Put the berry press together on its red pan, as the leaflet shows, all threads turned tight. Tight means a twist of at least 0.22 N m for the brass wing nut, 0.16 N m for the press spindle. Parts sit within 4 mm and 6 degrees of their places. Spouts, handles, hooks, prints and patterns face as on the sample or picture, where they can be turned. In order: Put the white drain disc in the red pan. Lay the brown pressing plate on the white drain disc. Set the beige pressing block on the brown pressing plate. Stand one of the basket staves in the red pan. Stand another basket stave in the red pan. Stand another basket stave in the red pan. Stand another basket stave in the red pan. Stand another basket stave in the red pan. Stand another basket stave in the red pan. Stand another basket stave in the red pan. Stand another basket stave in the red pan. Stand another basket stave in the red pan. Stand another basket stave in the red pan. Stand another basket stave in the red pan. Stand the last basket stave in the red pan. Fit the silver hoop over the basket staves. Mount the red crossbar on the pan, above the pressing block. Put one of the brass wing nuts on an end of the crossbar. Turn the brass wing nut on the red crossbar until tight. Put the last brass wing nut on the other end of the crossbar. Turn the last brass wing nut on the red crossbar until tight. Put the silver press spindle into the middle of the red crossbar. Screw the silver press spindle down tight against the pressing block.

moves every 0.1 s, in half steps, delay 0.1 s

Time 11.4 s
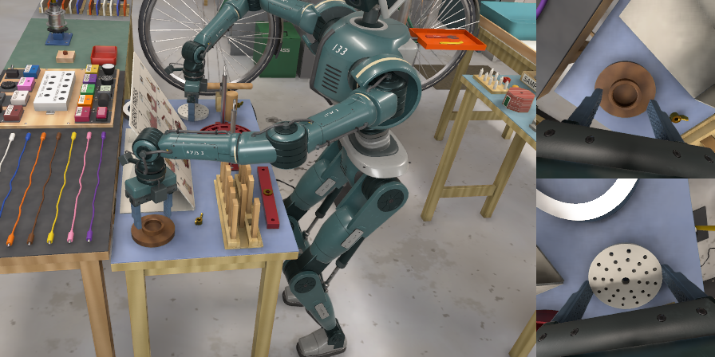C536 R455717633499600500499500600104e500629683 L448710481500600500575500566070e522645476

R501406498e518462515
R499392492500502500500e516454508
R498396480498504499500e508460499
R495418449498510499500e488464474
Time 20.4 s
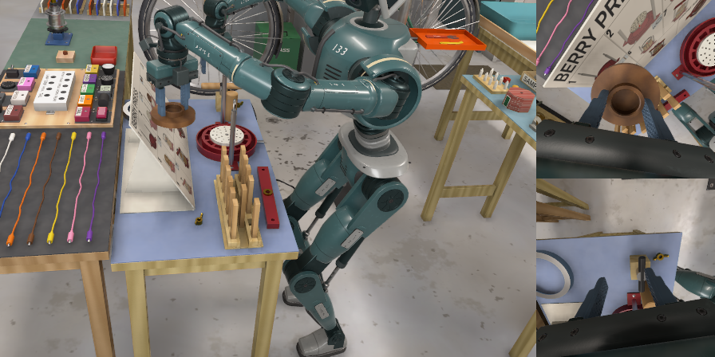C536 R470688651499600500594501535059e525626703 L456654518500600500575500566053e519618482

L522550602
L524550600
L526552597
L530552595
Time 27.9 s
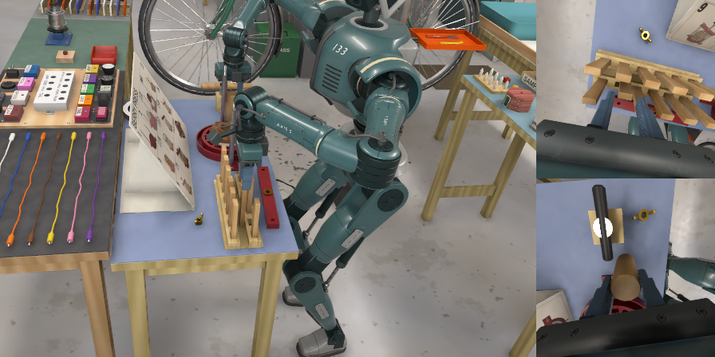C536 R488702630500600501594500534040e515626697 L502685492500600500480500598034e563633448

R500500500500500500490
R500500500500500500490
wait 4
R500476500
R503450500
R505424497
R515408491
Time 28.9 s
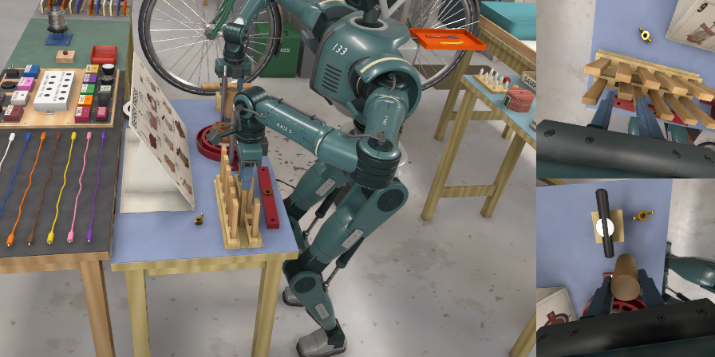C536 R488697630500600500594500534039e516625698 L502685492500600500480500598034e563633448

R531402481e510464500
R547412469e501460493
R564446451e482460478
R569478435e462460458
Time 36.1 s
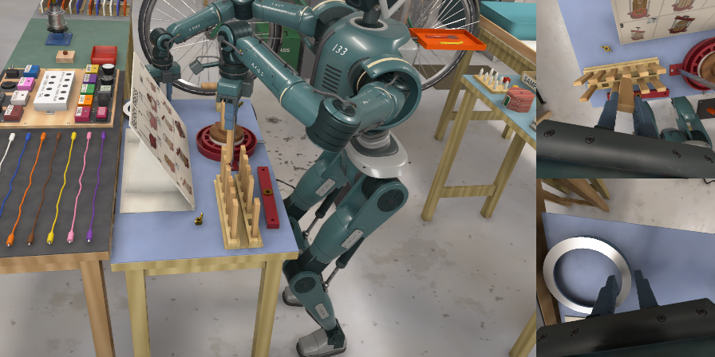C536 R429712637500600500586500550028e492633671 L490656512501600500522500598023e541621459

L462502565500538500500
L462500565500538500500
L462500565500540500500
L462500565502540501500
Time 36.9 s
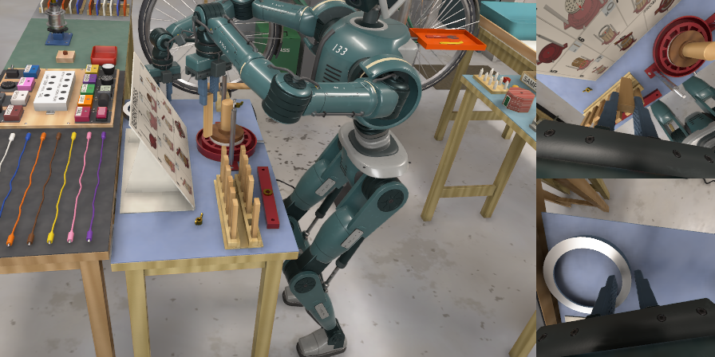C536 R429712637500600500586500550028e492633671 L475656539501600500572499570023e520620481

L513500573502538501500
L528498573500538500500
L541500576500540500500
L550504578500540500500
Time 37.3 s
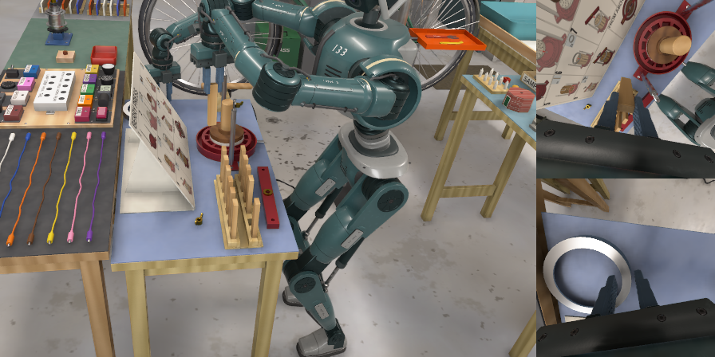C536 R429712637500600500586500550028e492633671 L478656555500600500588500547023e514619491

L551524576500538500500
L548546571500534500500
L533572548501522498500
L518582525503512500500e491540508
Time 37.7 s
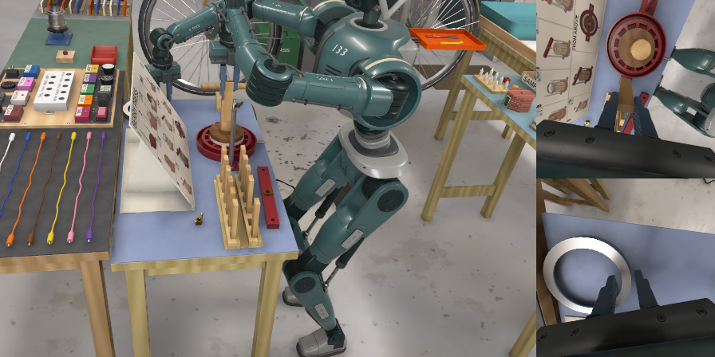C536 R429712637500600500586500550028e492634671 L488663570500600500598500522023e511621499

R500500500 L506572508e496534499
L502550501500502500500e498518499
L500528500e500512497
L498514499
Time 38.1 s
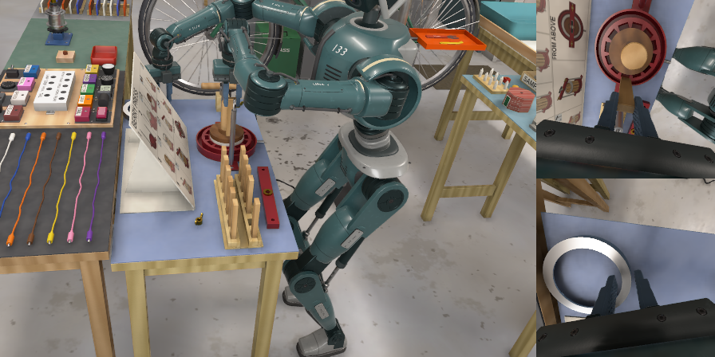C536 R429712637500600500586500550028e492633671 L489676572500600500598500519023e509627500

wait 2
L500500500
hold
L500502500
L500512500
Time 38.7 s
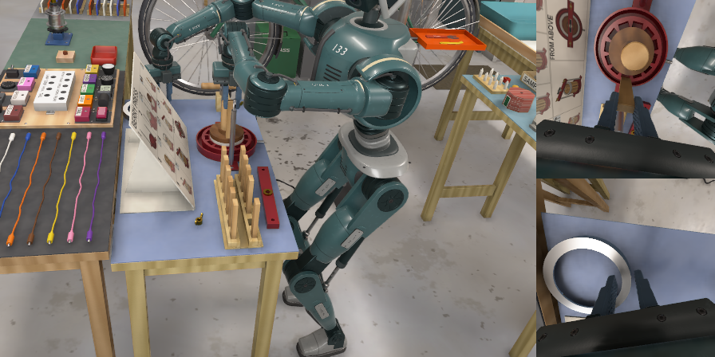C536 R429712637500600500586500550028e492633671 L489677572500600500598500519023e509628500

L500526500
L500534500
L501536498
L501532498
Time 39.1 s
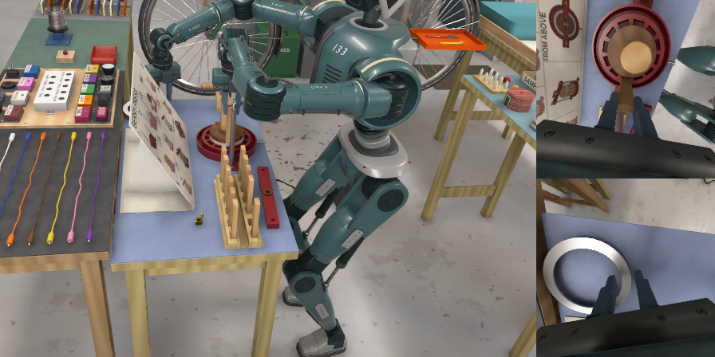C536 R429712637500600500586500550028e492633671 L489683572500600500598500519023e509631500

L500528500
L500524500
L500524500
L500520500
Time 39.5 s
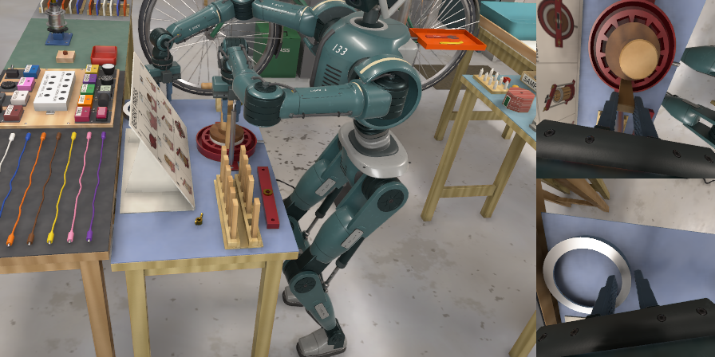C536 R429712637500600500586500550028e492633671 L489689572500600500598500519023e509634500

L500516500
hold
hold
L500504500500500500510
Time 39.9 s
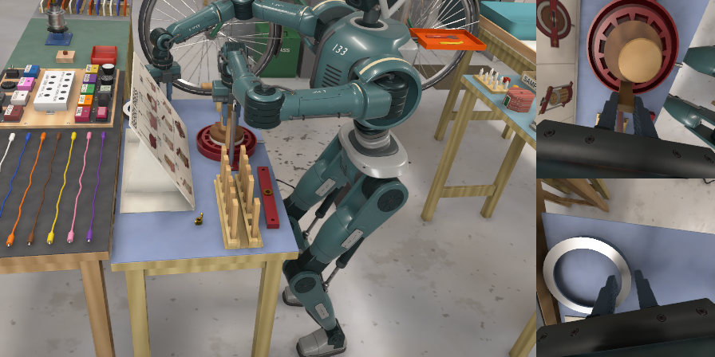C536 R429712637500600500586500550028e492633671 L489691571500600500598500519023e509636500

hold
hold
hold
L500494500
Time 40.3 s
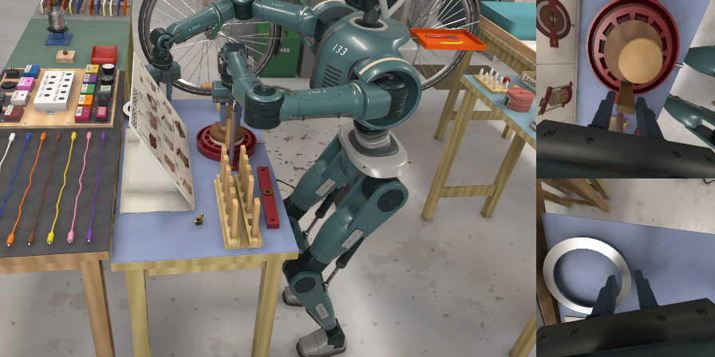C536 R429712637500600500586500550028e492633671 L489692571500600500598500519033e509636500

L500474500
L498452499500498500500
L488428490500490500500
L477418478500482500500e507452485
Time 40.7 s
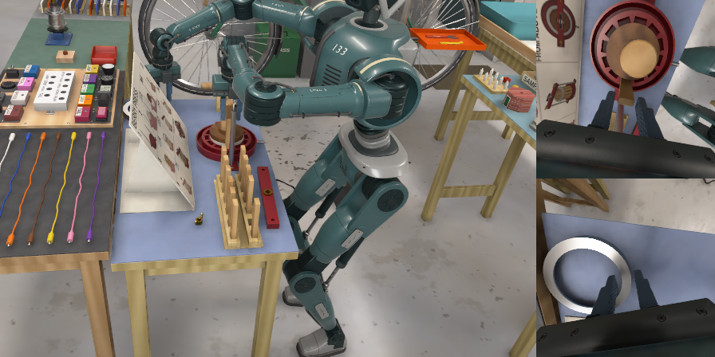C536 R429712637500600500586500550028e492633671 L489685571500600500598500520033e509634500

L462442464500472500500
L453474453500464500500
L450498448500462500500
L453506450500460500500
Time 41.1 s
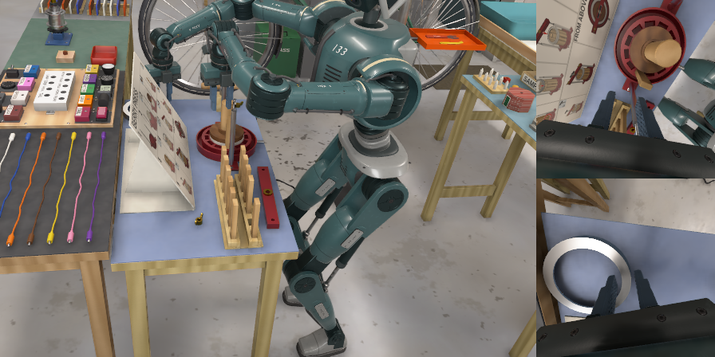C536 R429712637500600500586500550028e492633671 L480675563500600500591500541033e511627496

L466510456500460500500
L479508459499460502500
L497510463499460502500
L514510470500460500500
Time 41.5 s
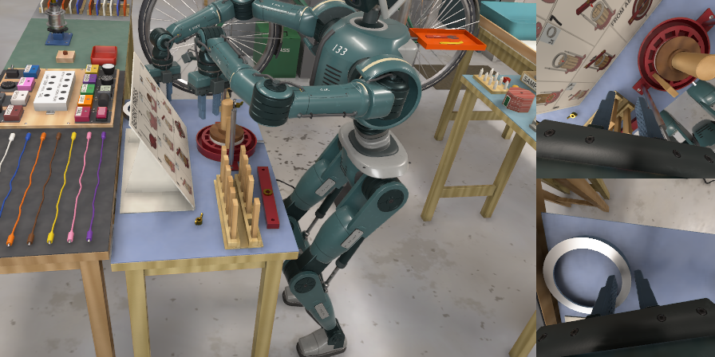C536 R429712637500600500586500550028e492633671 L474676555500600500578500562033e513628491

L527510473500460500500
L535508477500462500500e518500466
L538508477500462500500e518496468
L538508477500460500500e519496471
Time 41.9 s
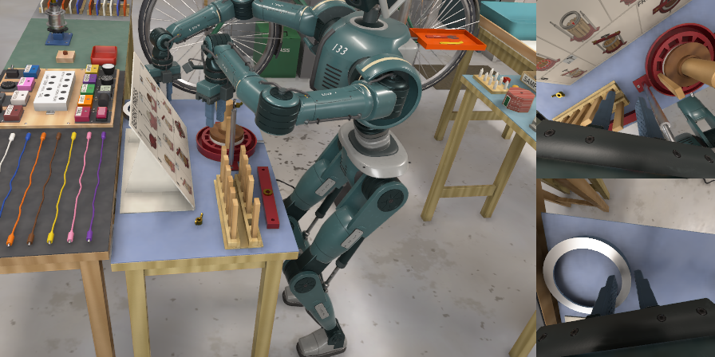C536 R429712637500600500586500550028e492633671 L480678548499600500554500584033e516629484

L538510477501460498500
L536508478501460498500
L536508478498460499500
L538508477498460499500
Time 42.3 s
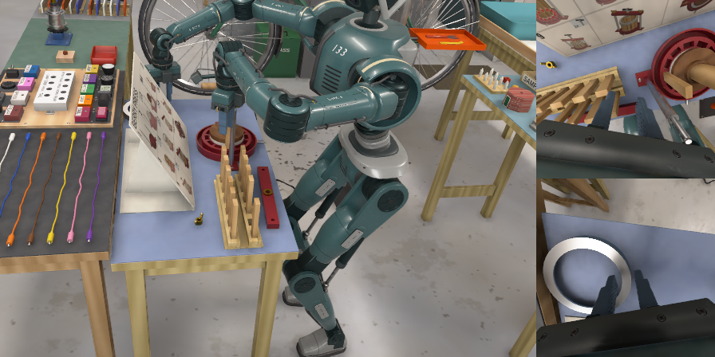C536 R429712637500600500586500550028e492634671 L488680544500600500527500596033e520629477

L538510477500460500500
L538510477500460500500
L535510480501464498500
L531510481501466498500
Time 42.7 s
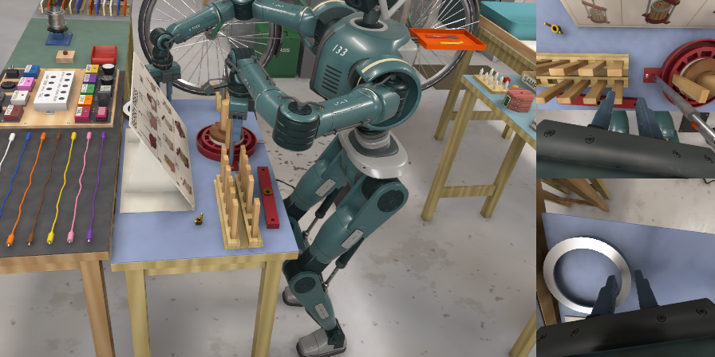C536 R429712637500600500586500550028e492634671 L496682539500600500499500600033e525630471

L524514486500472500500
L517516488498482499500
L509512495498490499500
hold
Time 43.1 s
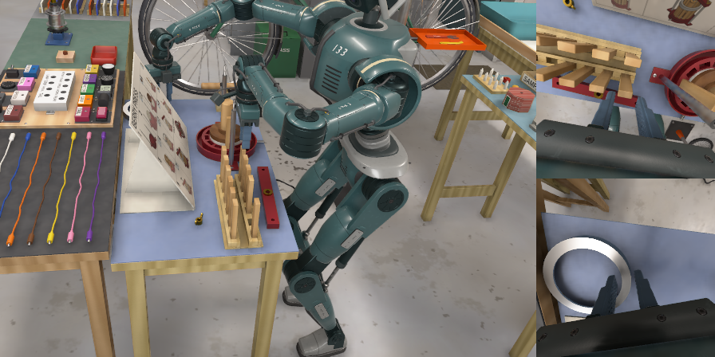C536 R429712637500600500586500550028e492634671 L501685536500600499481501598033e529632468

L500500500
hold
L500502500
L500518500
L500536500
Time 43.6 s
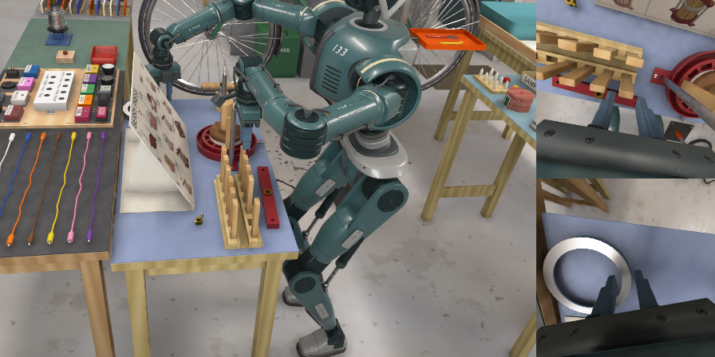C536 R429712637500600500586500550028e492634671 L501686536500600499480501598033e529632467

L500540500502502501500e501512498
L500532500
L500518500
hold
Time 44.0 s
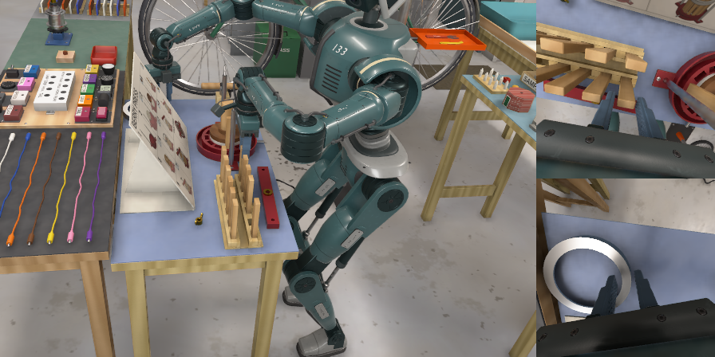C536 R429712637500600500586500550028e492633671 L501693536500600500481500598033e529635467

L498500499
L498500499500500500467
hold
L500500500
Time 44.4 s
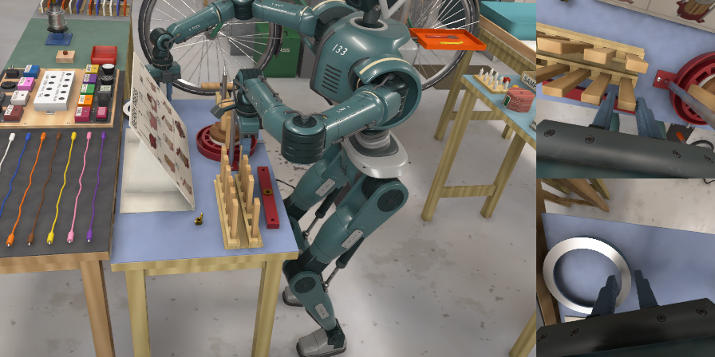C536 R429712637500600500586500550028e492633671 L501693536500600500481500598027e529635467

hold
hold
hold
L500476500
L500452500
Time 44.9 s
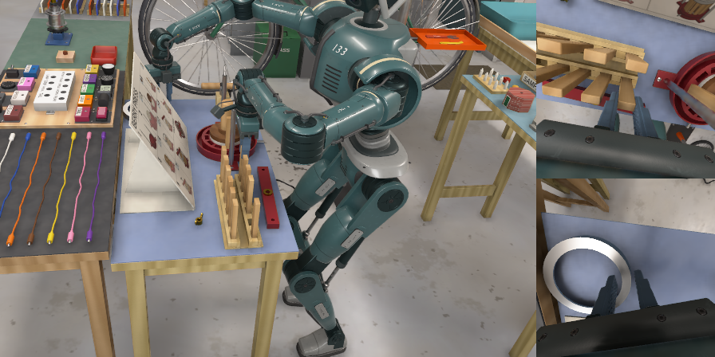C536 R429712637500600500586500550028e492633671 L501693536500600500481500598023e529635467

L501426506500502500500
L503414513500508497500
L506422531500518497500
L512440549500530500500
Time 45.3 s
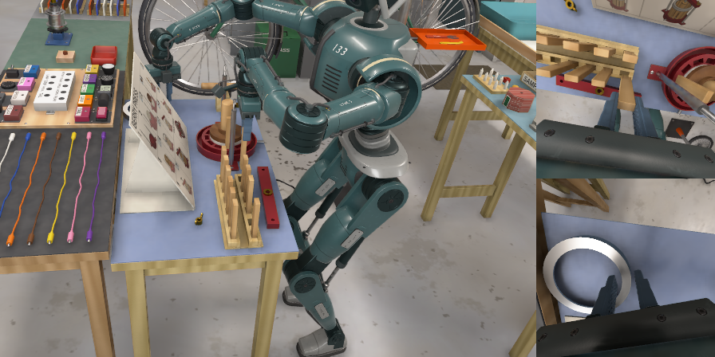C536 R429712637500600500586500550028e492633671 L501677538500600500485500599023e529629468

L513468560500536500500
L511490561500538500500
L511502561500538500500
L511504561502538501500
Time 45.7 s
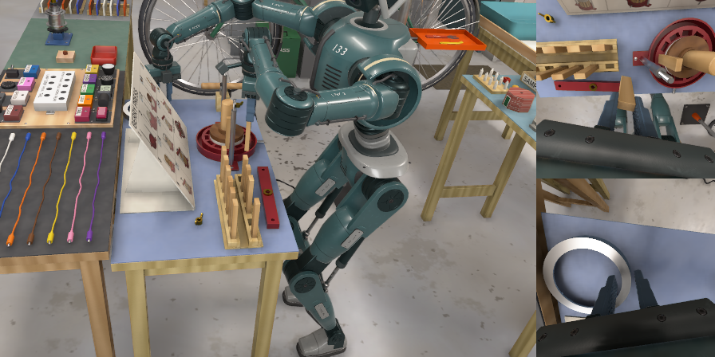C536 R429712637500600500586500550028e492633671 L503671550500600500511500599023e521625477

L511504561502538501500e469496553
L511502561500538500500e471494554
L511502561500536500500e473496555
L513502563501538498500e474502556
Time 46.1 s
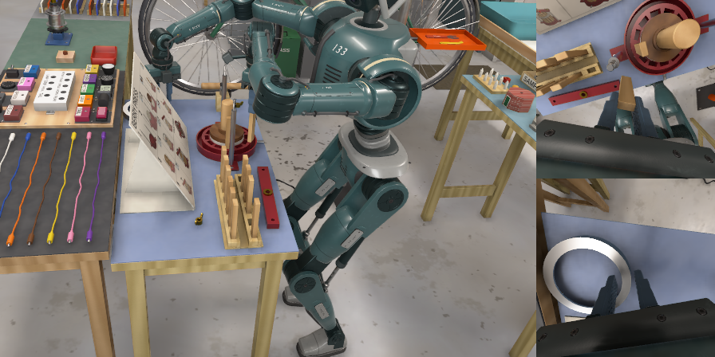C536 R429712637500600500586500550028e492633671 L505672561500600500535500594023e515624488

L513502560500538500500e478498555
L513502560500538500500
L510502563502538501500
L506502562502538501500
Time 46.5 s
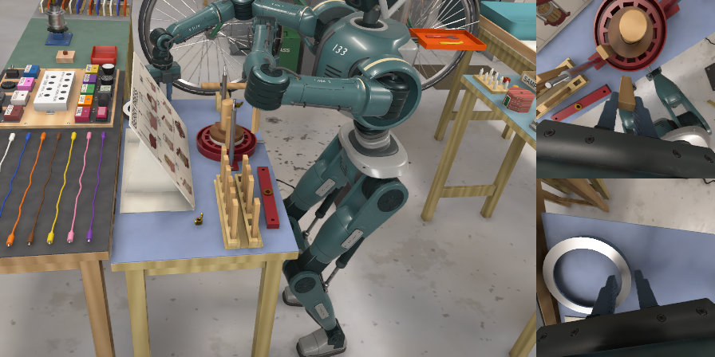C536 R429712637500600500586500550028e492633671 L508673576500600500562500578023e510624500

L497502557500538500500
L484502554500536500500
L465502549500536500500
L449502546502538501500
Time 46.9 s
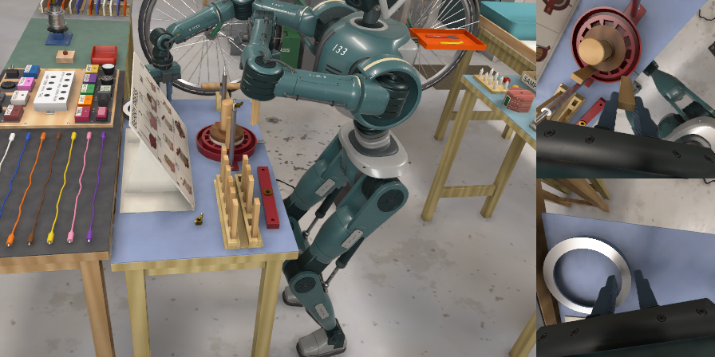C536 R429712637500600500586500550028e492633671 L506673588500600500581500559023e507625512

L437502541502538501500
L430502538502538501500
L429506535500536500500
L436510533500532500500
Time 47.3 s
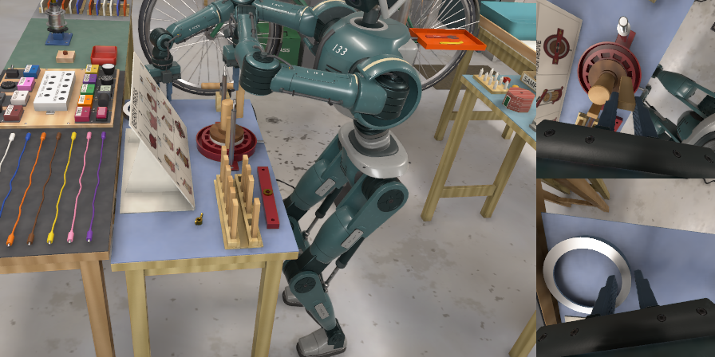C536 R429712637500600500586500550028e492633671 L495673596501600500593499538023e506626522

L454514524502524501500
L472516515502514501500
L485514506500508503500
L492508504
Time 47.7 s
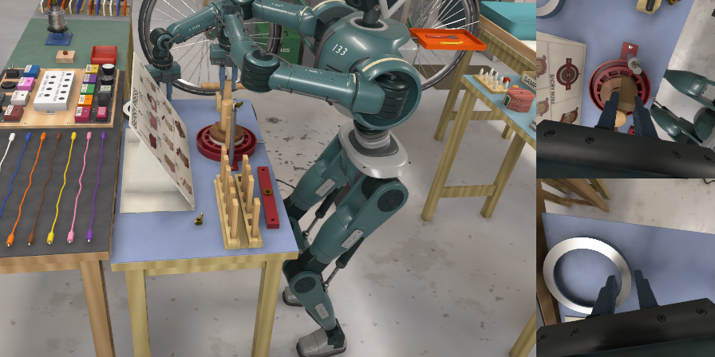C536 R429712637500600500586500550028e492633671 L484676601501600500598499520023e506628529

hold
hold
hold
L500514500
L500528500501500498500
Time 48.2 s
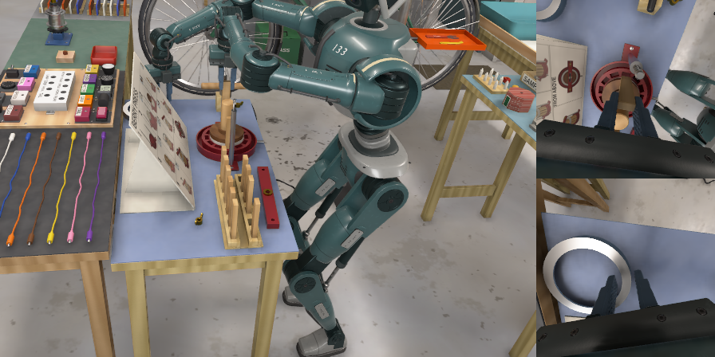C536 R429712637500600500586500550028e492633671 L483677601500600500598500519023e506628530

L500536500
L500536500
L501532498e499508502
L500528500
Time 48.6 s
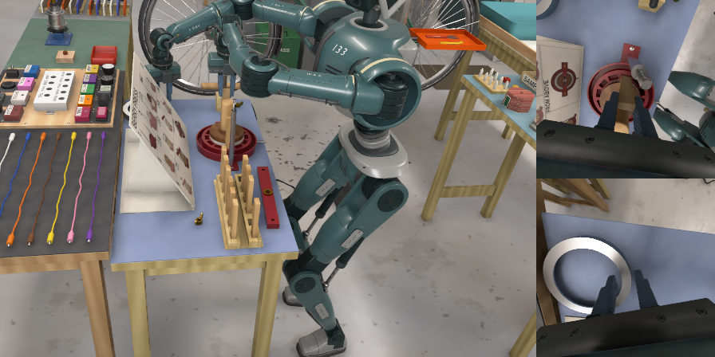C536 R429712637500600500586500550028e492633671 L483684601501600501598499519023e506632530

L500524500
L502524501
L500520500
L500516500
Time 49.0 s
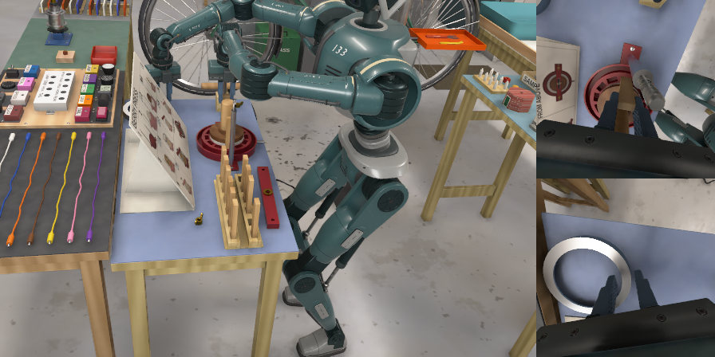C536 R429712637500600500586500550028e492634671 L483689601500600501598499519023e506634530

L500508500
hold
hold
L500504500500500500510
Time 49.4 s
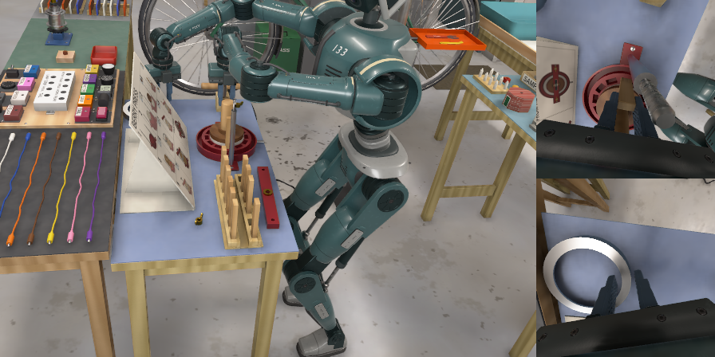C536 R430712637500600500586500550028e492634671 L483691601500600501598500519023e506635530

hold
hold
L500498500
L500486500
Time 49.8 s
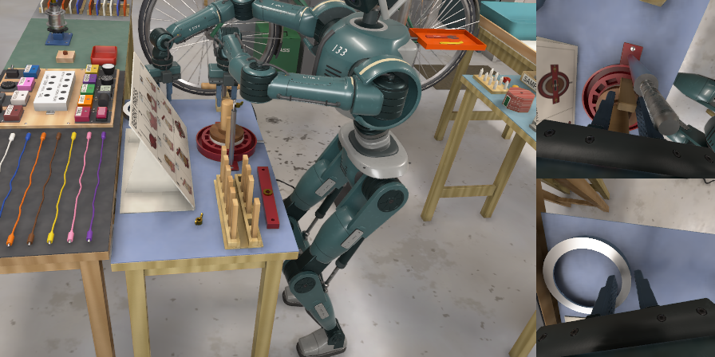C536 R429712637500600500586500550028e492634671 L483692601500600501598500519033e506636530

L500466500
L500442497
L498422493
L491426470500500500489
